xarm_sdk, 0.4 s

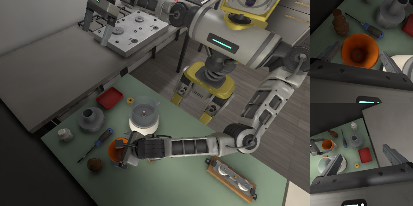R 391 -381 388, 60 -4 -80, -6 -100 0, 110. L 584 -83 99, 28 -61 -74, -91 -42 0, 110. Base. Camera 635 101 696, -45 -32 -83, -65 76 6
right.set_servo_cartesian([390.7, -380.8, 387.8, 179.7, -37.2, -3.3])
right.set_gripper_position(850)
left.set_servo_cartesian([583.5, -82.8, 98.6, 179.9, -41.8, -65.2])
left.set_gripper_position(847)
base.move(0.0, 0.0, 0.0)

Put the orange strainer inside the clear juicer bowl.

right.set_servo_cartesian([390.5, -380.7, 388.0, 179.7, -37.2, -3.3])
left.set_servo_cartesian([583.7, -82.8, 103.5, 179.9, -41.8, -65.2])
left.set_gripper_position(694)
base.move(-0.3, 0.0, 0.0)
